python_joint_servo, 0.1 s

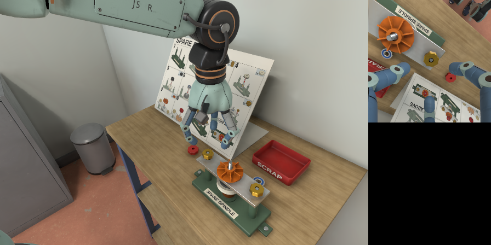R joints 15 12 88 3 70 -111, 461 -120 148, -1 1 -100, -9 100 1, 66, tips 0 -41 147, 35 20 147, -35 20 147. Torso joints 173. Base. Camera 183 -404 486, 47 65 -59, 77 -63 -9
arm.servo_j([0.266, 0.214, 1.542, 0.059, 1.214, -1.941])
arm.gripper.move(0.066)
arm.move_thumb(0.000, -0.041, 0.147)
arm.move_index(0.035, 0.020, 0.147)
arm.move_middle(-0.035, 0.020, 0.147)
torso.move(0.173)
base.move(0.000, 0.000, 0.000)

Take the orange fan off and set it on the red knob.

arm.servo_j([0.377, 0.219, 1.511, 0.079, 1.247, -1.994])
arm.move_index(0.036, 0.020, 0.147)
arm.move_middle(-0.036, 0.020, 0.147)
